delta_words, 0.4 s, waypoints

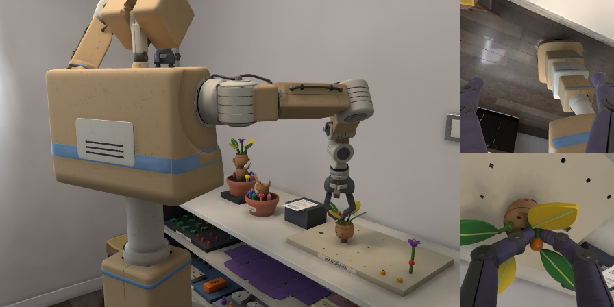R 352 458 1190, 9 98 18, -92 1 40, 3, tips 0 -11 145, 0 9 146. L -243 60 1463, 0 100 0, 86 0 -51, 126, tips 0 75 146, 0 -74 147. Base. Camera 565, 0 20 98, 100 1 0

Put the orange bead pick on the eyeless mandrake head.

R right 1 up 1 open 8t500495500i500505500 L right 0 B500500500
